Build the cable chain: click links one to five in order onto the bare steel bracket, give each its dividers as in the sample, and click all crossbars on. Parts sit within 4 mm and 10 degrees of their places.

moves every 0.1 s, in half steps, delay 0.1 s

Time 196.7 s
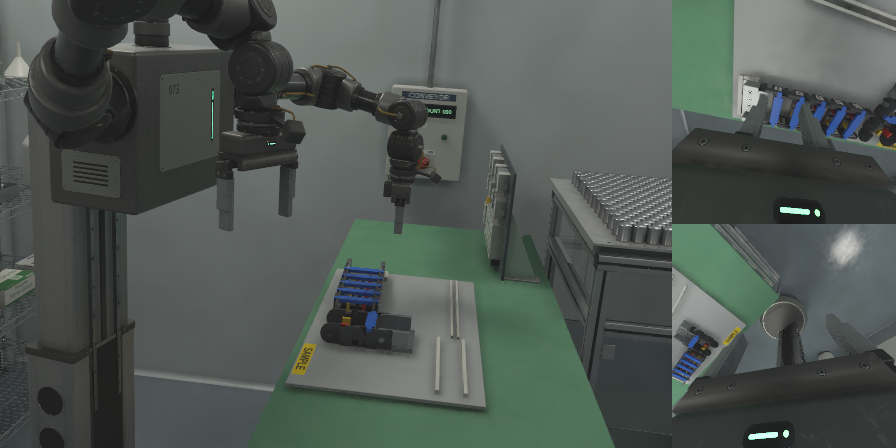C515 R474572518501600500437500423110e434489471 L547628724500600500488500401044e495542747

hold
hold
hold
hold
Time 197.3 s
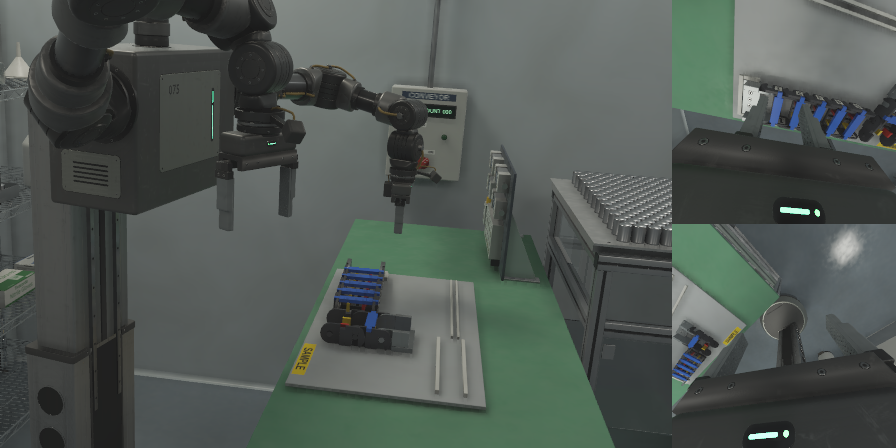C515 R474572518501600500437500423110e434489471 L547628724500600500488500401044e495542747

done
